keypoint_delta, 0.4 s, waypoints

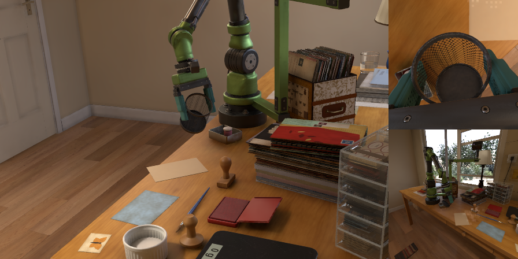R -16 469 1366, 18 96 -22, -89 6 -46, 81. Camera 600, -2 36 93, 100 6 0

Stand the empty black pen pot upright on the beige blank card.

R443553465516448388524438412
